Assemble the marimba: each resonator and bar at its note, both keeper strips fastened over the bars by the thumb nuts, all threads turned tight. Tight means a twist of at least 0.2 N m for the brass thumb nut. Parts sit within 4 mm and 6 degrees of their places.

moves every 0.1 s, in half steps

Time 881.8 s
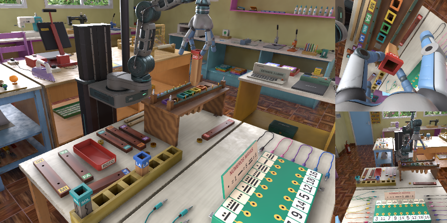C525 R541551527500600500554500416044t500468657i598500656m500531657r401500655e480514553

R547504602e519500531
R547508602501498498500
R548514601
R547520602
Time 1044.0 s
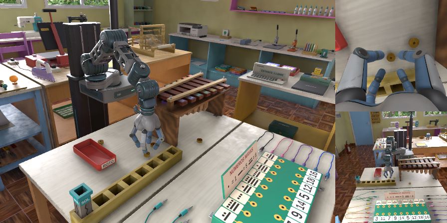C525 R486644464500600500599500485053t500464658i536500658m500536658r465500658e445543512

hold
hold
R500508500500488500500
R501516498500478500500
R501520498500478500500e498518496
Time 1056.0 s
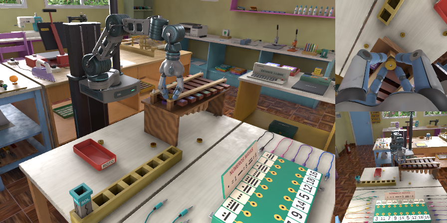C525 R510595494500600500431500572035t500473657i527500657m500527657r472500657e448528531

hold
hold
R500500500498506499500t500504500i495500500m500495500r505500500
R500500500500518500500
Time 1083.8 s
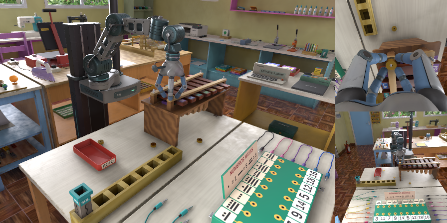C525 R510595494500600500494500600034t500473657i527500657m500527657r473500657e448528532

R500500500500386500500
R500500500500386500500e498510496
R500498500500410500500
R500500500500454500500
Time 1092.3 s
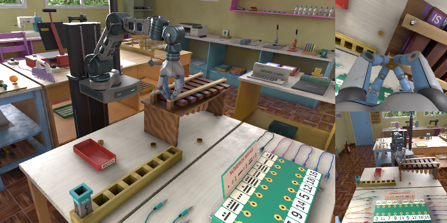C525 R510595494500600500589500546021t500481656i521500656m500521656r480500657e449527532

R500500500500572500500e500500500
R498500499500592500500t500516492i475500485m500474485r527500484
R498500499500598500500t500517491i473500484m500473484r527500483
R500500500500600500500i472500483m500471483r529500482
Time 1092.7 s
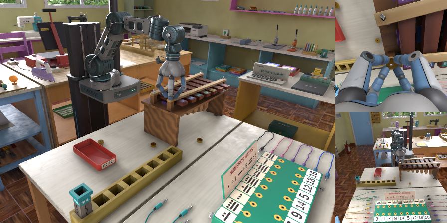C525 R510595494500600500599500484021t500480656i521500656m500521656r480500656e449526532

R500500500500600500500m500471482e500500500
R500500500500602500500t500518490i471500482
R504500500500600500500t500516491r526500483
R504500500500600500500i468500480m500468480r525500484
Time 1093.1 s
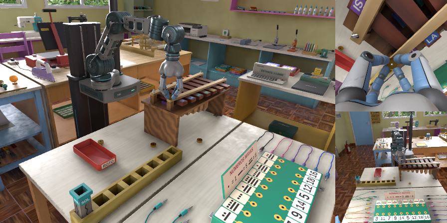C525 R510595494500600500565500424020t500481656i522500657m500520656r483500656e449525532

R502500501500600500500m500471482
R500500500500600500500
R503500499500594500500
R505500496500562500500
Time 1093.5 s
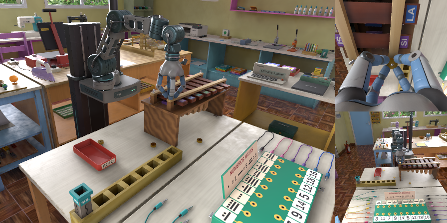C525 R510595494500600500506500400020t500481655i522500656m500520656r483500656e449524533

R502500497500526500500
hold
Rm501472482
Rm501472482
R501500498498524499500m502472482
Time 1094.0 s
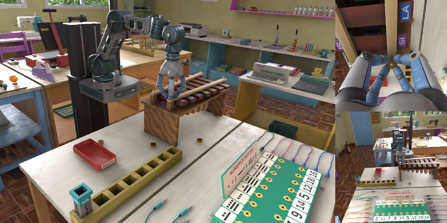C525 R510596494500600500500500400020t500481656i521500656m500520656r482500656e450524533

R501500498498562499500m502472483e498502499
R501500498500570500500m502472483
R501500498500542500500i470500481m502472482
Rm502472483
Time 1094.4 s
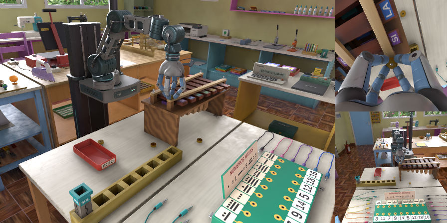C525 R509595494500600500467500406021t500480656i523500657m500520656r482500656e450524533

R502500497500506500500m502472483
Rm502472483r526500484
Rm502472483
R502500497498508499500m503472483
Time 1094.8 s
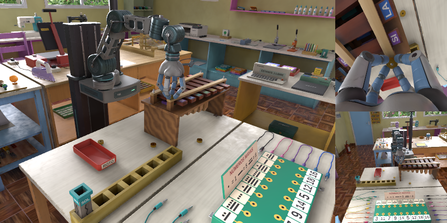C525 R509595494500600500466500406021t500480656i524500657m500520656r482500656e450524533

R502500497498532499500i467500480m503472483
R503500495500554500500t501518491m503472483
R503500495500544500500t501518491m503473483r524500485
Rt501519491i466500479m503473484
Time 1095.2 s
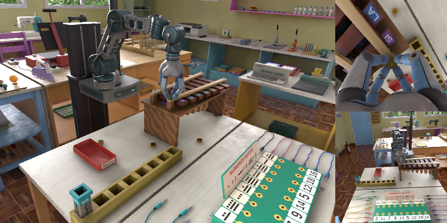C525 R510595494500600500443500418020t500480656i522500656m500519656r482500656e450524534

Ri468499480m503473484r525499485
Rt501519490m503473483
R502500497500502500500t501519490i469499480m504473484r525499485
Rt501519490i469499480m504474484r525499485
Rt501519490i469499480m504474484r525499485
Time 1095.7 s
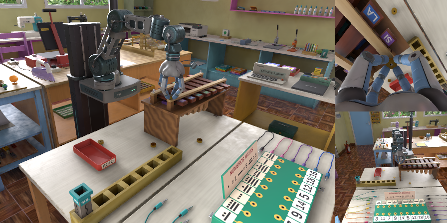C525 R510595494499600500442500419020t500480656i521500656m500519656r482500656e450524534

R501500498498522499500t501519490i469499480m504474484r525499485
R499500497498560499500t501519490i468499480m504474484r525499485
R499500497500588500500t501519490i469499480m504474484r525499485
R499500497500598500500t501519490i469499480m504474484r526499485
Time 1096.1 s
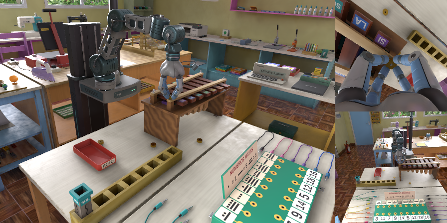C525 R510595494500600500418500443021t500480656i520500656m500520656r480500657e451523534

R498500499500580500500t501519490i470499480m504473483r527499483
R500500500498544499500t501520489i470498480m503473484r528498483
R501500498t501522488i470498480m503475485r528498483
Rt501521489i471498481m503476485r528498483
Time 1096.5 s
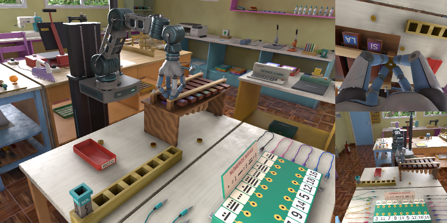C525 R510595494500600500403500476021t500478657i520500655m500518656r480500657e451522535

Rt501521489i471498481m503476485r528498483
R501500498500506500500t501521489i471498481m503476485r529498483
R501500498500536500500t501521489i471498481m503476485r529498483
R501500498500568500500t501521489i471498481m503476485r529497483
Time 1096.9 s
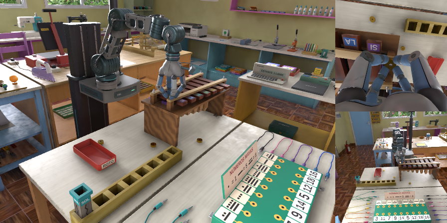C525 R510595494500600500401500486020t500480656i519500655m500519656r480500657e451522535

R498500499500584500500t501520489i472497481m503475485r529497482e499500502
R498500499500582500500i472497482m503474485r529497483
R498500499500554500500t501519490i472497482m503474484r529497482
Ri471497482m503473484r530497482
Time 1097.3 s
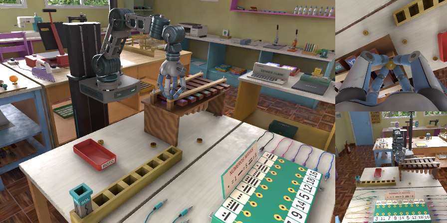C525 R510595494500600500406500534022t500480656i519500655m500520656r478500658e451522535

R499500502500508500500i472497482m502473484r532497480
Ri473497483m502474484r533497480
Rt500520489i474497483m502474484r534497479
Rt500510495i486498492m501486493r518498491
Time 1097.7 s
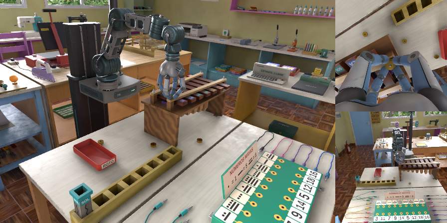C525 R510595493500600501407500537021t500479656i518500655m500520656r476500658e451522535

R501498503t500501500i501500500m500501500r501500500
Rt500498500i502500500m500503500r498500500
Rt500497500i504500500m500505500r496500500
Ri503500500
Rt500498500
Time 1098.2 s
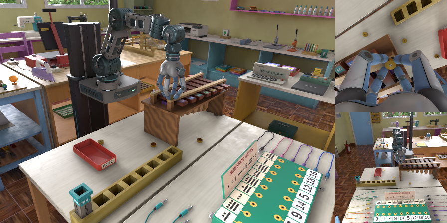C525 R510595494500600501407500538029t500476657i522500655m500524656r473500658e451522535

Ri501500500
Rt500498500i502500501m500502501
R500500500500476500500i504500501m500502501r500500499
R500500500500434500500t500498500i504500502m500503501
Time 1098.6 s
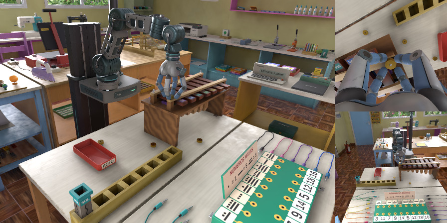C525 R510595494500600500403500526033t500473657i525500656m500526657r472500658e451522535

R500500500498404499500
R500500500498392499500i502500501
R498500499500390500500
R500500500500392500500e496508491
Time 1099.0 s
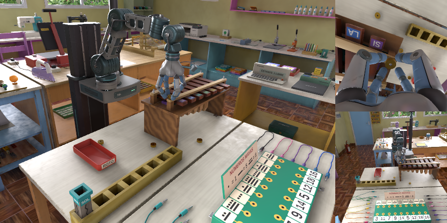C525 R510595494500600500413500451036t500472657i527500657m500527657r472500657e451523535

R500500500500392500500
R498500499500390500500
R500500500500390500500
R502500501500392500500
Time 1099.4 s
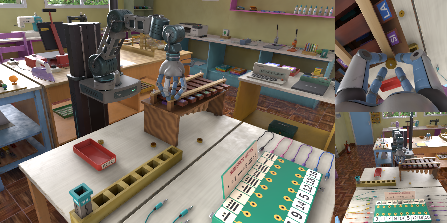C525 R510595494500600500474500403036t500472657i527500657m500528657r472500657e450524534

R500500500500392500500
R500500500500390500500
R500500500500390500500e494510494
R500500500500392500500
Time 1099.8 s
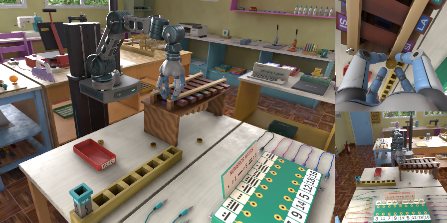C525 R510595494500600500551500414036t500472657i527500657m500528657r472500657e449525533

R498500499500392500500
R500500500500390500500
R502500501500414500500
R500500500500458500500
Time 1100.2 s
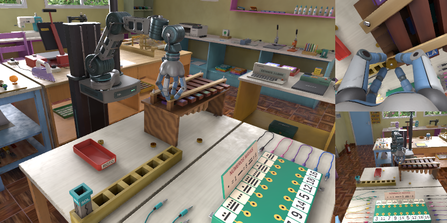C525 R510595494500600500593500464036t500472657i527500657m500528657r472500657e449526532

R500500500500488500500
hold
hold
Rt500504500i496500500m500496500r505500500
hold
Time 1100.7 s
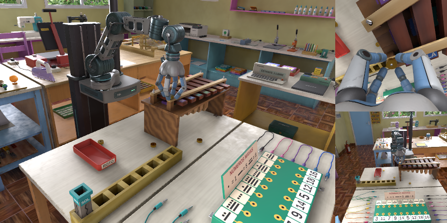C525 R510595494500600500594500466035t500473657i527500657m500527657r473500657e449526532

Ri496500500m500496500
Rt500504500i496500500m500496500r505500500
Ri501500500m500496500r505500500
Rt500504500i501500500m500501500r505500500
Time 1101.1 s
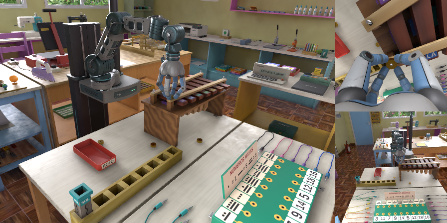C525 R510595494500600500594500466026t500478657i524500658m500523658r478500658e449526532

Rt500503498i492500497m500494497r506500497
Rt500509495i482500492m500483491r515500491
Rt500514493i476500488m500475487r522500487
Rm500477488
Rt500512494
hold
R500500500
hold
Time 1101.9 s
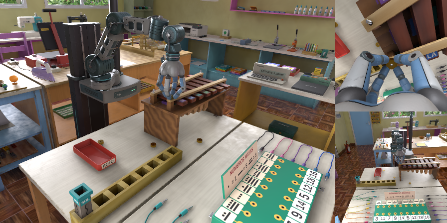C525 R510595494500600501594500466023t500480656i522500657m500521656r480500656e449526532

R500500500499506502500
R500500500499530502500
R500500500500556500500
R500500500500568500500t500514493i475500487m500476487r523500487
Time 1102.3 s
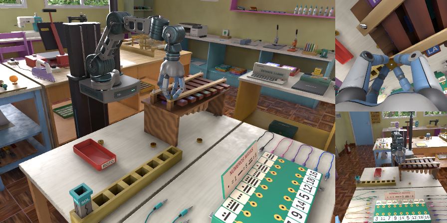C525 R510595494500600500585500447022t500480656i522500657m500521656r481500656e449526532

R500500500500566500500t500516492i473500484m500474485r525500485
R500500500500544500500t500517490i471500482m500472483r528500483
Rt500518490i471500482r528500482
hold
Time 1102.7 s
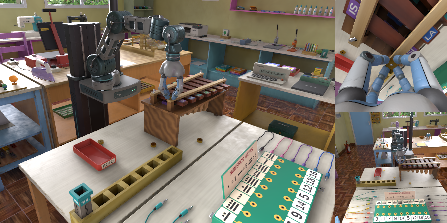C525 R510596494500600500565500424020t500480655i521500656m500520656r481500656e450525533

hold
R500498500500538500500
R500498500500566500500e498502499
R500500500500552500500
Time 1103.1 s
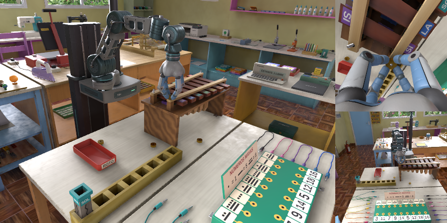C525 R510595494500600500548500412021t500480656i521500657m500520656r480500656e449525533

R498500499500524500500
Ri468500481m499471482r528500483
hold
hold
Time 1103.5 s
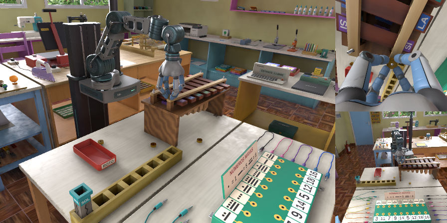C525 R509595494500600500539500408021t500481655i523500657m500520656r482500656e449525533

R503500499500538500500
R503500499500568500500
R504500498500554500500t500517491i466500479r525500484
hold
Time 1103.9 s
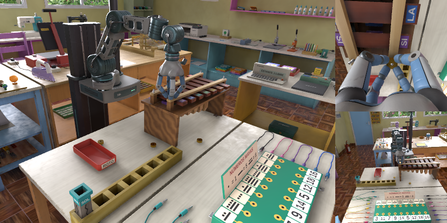C525 R509595494500600501510501400020t500480656i522500657m500520656r483500656e449525533

R503500499499506502500
hold
hold
hold
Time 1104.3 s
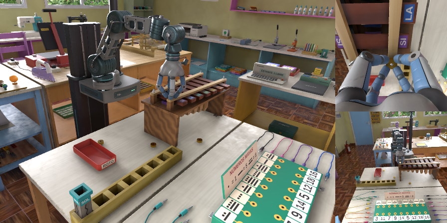C525 R510595494499600500508500400020t500480656i522500657m500520656r482500656e450525533

R501500498498536499500
R501500498498574499500
R501500498500590500500
R501500498500586500500
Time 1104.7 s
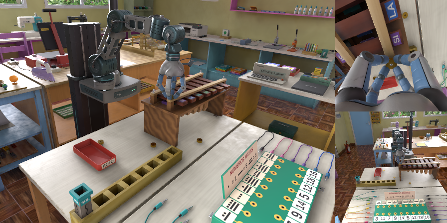C525 R510595494500600500469500405022t500479656i522500657m500520656r481500656e450524534

R501500498500558500500
R504500498m500474485
hold
R504500498498504499500
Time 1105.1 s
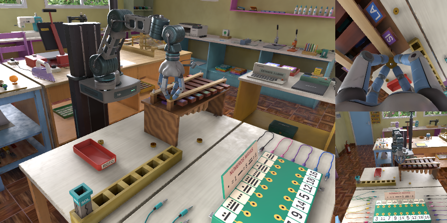C525 R509595494500600500447500415021t500479656i522500657m500518656r482500656e450523534

hold
hold
R502500497500536500500t500520489i468499480m501474484r526499484
R502500497500574500500i468499480m501474484r526499484e499502497
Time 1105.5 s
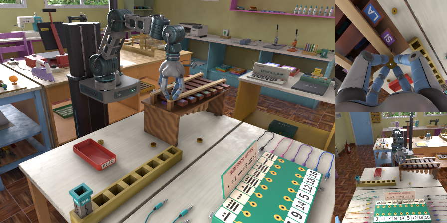C525 R510595494500600500438500421020t500479656i521500657m500518656r482500656e450523534

R501500498500592500500i470499481m501475484r526499484
R498500499500588500500t500519490i471498481m501474484r528499483
R498500499500558500500i471498482m501474484r529498483
R500500500498526499500t500519490i470498481r529498482
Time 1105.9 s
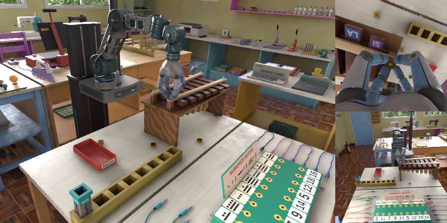C525 R509595494499600500406500465022t500477656i521500656m500518656r480500656e451523534

Ri470498481m500475485r528498483
R504500498500504500500i470498481r527498483
Ri470498481r527498483
Rt500521489i470497481m500476486r527497483
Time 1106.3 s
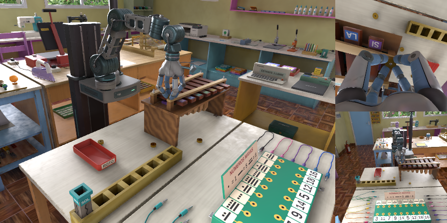C525 R509595494500600500405500467022t500477656i521500656m500518656r481500656e450523534

Ri470497481r527497483
R504500498500526500500i470497481m500477486r527497483
R504500498500568500500i470497481r527497483
R502500497498574499500t500522488i470496481r528496483
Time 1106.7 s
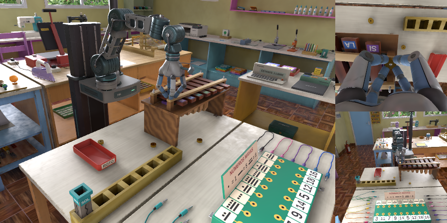C525 R510595494500600500400500495020t500479656i519500656m500519656r480500657e451523535

R501500498498544499500t500520489i472496482m500476485r529496482
Rt500519490i472496482m500475485r529496482
Ri472496482r529496482
Ri472496482r529496482
R498500499500508500500i472496483m499475485r529496482
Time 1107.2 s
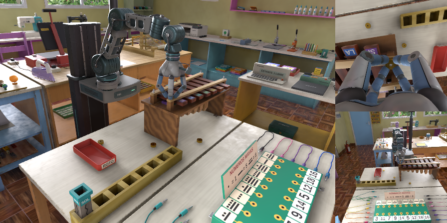C525 R510595494500600500400500506020t500480655i519500656m500519656r480500657e451522535

R498500499500536500500i472496483m499475485r530496482
R498500499500562500500i472496482m499475485r530496481
R498500499500550500500t500518491i472496483m499475485r529496482
R498500499500524500500i471496482m499474484r530496481
